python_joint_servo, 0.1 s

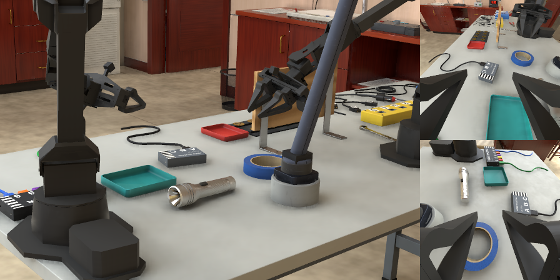R joints 67 -3 126 68 15 92, 187 -39 138, 6 78 -62, 99 2 12, 36. L joints 17 -21 146 83 53 61, 282 232 169, 18 -89 -43, -98 -18 -3, 66. Camera -1022 918 531, 79 -54 -29, -56 -83 3
right.servo_j([1.172, -0.049, 2.207, 1.189, 0.270, 1.611])
right.gripper.move(0.036)
left.servo_j([0.297, -0.359, 2.545, 1.442, 0.933, 1.073])
left.gripper.move(0.066)

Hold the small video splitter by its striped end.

right.servo_j([1.202, 0.046, 2.070, 0.963, 0.343, 1.605])
left.servo_j([0.398, -0.230, 2.474, 1.424, 0.847, 1.056])
